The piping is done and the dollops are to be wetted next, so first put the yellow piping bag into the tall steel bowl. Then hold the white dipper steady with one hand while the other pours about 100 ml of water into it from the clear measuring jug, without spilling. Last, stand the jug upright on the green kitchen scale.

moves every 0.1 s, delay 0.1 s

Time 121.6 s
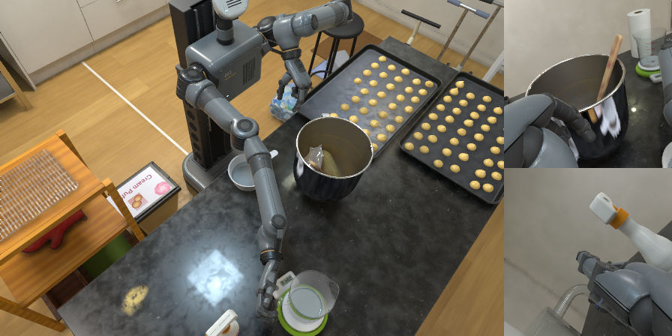C556 R526746304562500422422500438000t567595579i527581605m506585610r484579605e498731440 L535711459476594475429500570035t517489624i527419625m506456574r487460567e584692553

hold
hold
R498500498
R497499497
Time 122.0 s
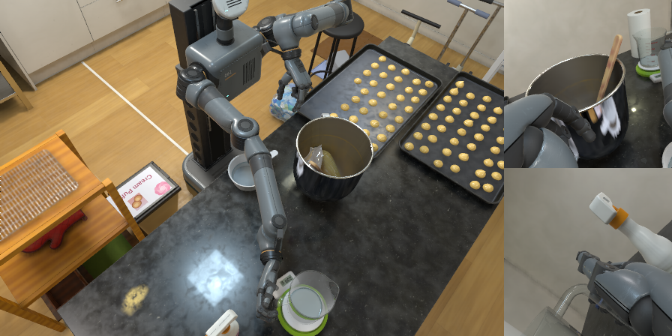C556 R526746303562500422422500438000t567595579i527581605m506585610r484579605e497731440 L535711459476594475429500570035t517489624i527419625m506456574r487460567e584692553

R494499495
R492498494
R489495497
R488490502
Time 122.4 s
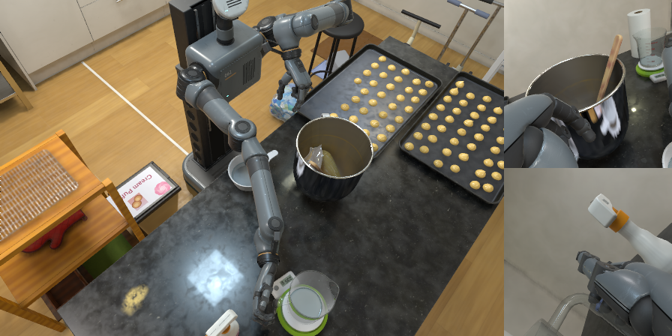C556 R523745301562500422422500438000t567595579i527581605m506585610r484579605e496731439 L535711458476594475429500570035t517489624i527419625m506456574r487460567e584692553

R488483508
R487476513
R489471515
R490466514
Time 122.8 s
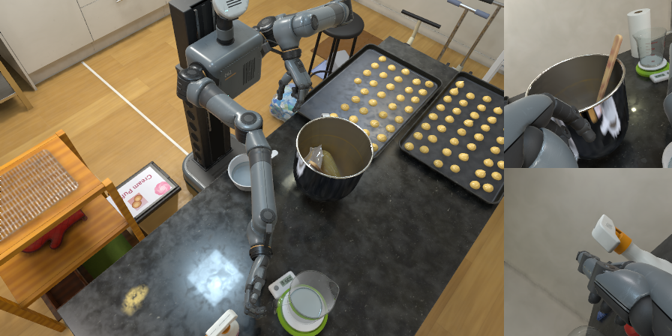C556 R518735306562500422422500438000t567595579i527581605m506585610r484579605e503724445 L535711459476594476429500570035t517489624i527419625m506456574r487460567e584692553

R492461512
R494456511
R496454511
R495454511
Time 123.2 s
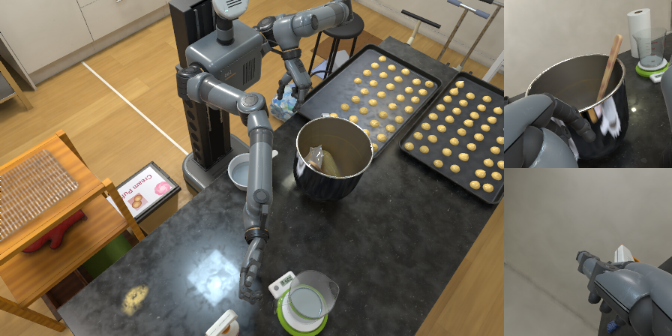C556 R515716311562500422422500438000t567595579i527581605m506585610r484579605e504708451 L535711459476594476429500570035t517489624i527419625m506456574r487460567e584692553

R495457510
R496462509 L500500500
R497472506
R498483504
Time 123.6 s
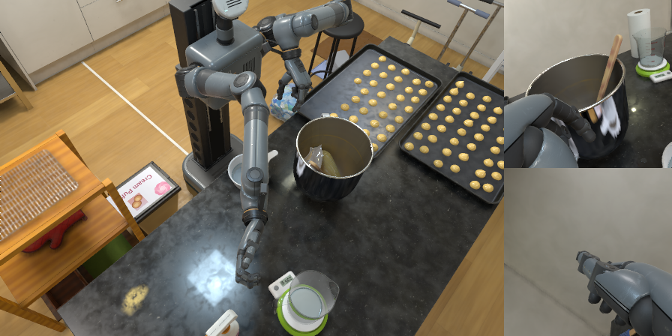C556 R513700315562500422422500438000t567595579i527581605m506585610r484579605e499693455 L535711459476594475429500570035t517489624i527419625m506456574r487460567e584692553

R500492501
hold
R500500500
hold
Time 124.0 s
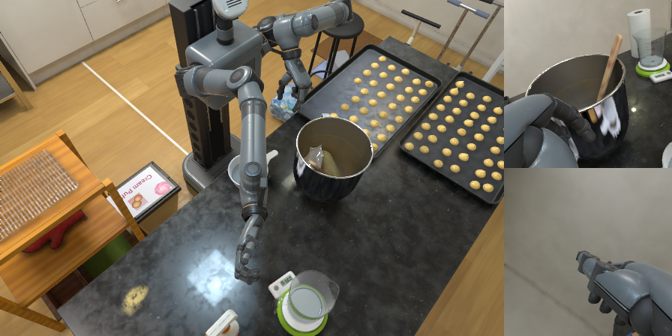C556 R513698315562500422422500438000t567595579i527581605m506585610r484579605e498691455 L535711458476594475429500570035t517489624i527419625m506456574r487460567e584692553

hold
hold
hold
hold
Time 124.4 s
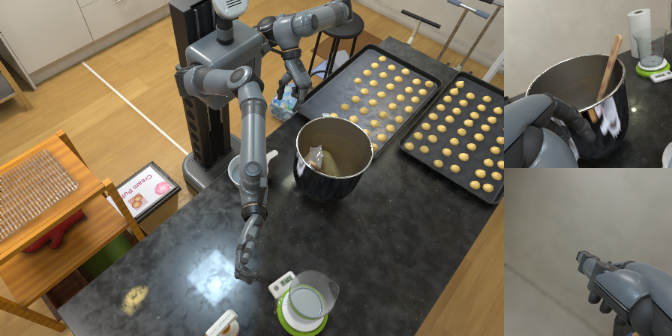C556 R513698315562500422422500438000t567595579i527581605m506585610r484579605e498691455 L535711459476594475429500570035t517489624i527419625m506456574r487460567e584692553

hold
hold
hold
hold
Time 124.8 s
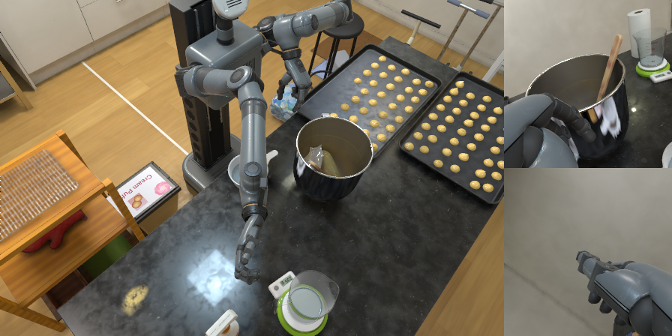C556 R513698315562500422422500438000t567595579i527581605m506585610r484579605e498691455 L535711459476594475429500570035t517489624i527419625m506456574r487460567e584692553

hold
hold
hold
hold
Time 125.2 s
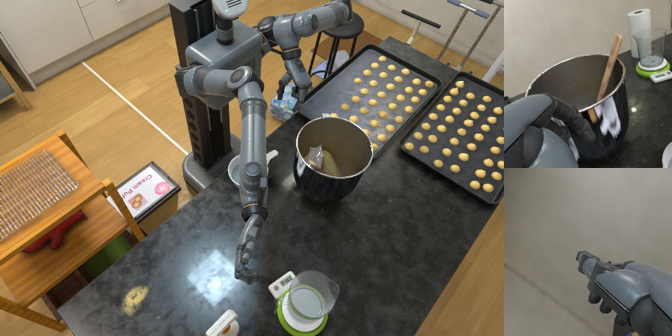C556 R513698315562500422422500438000t567595579i527581605m506585610r484579605e498691455 L535711459476594475429500570035t517489624i527419625m506456574r487460567e584692553

hold
hold
hold
hold
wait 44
done
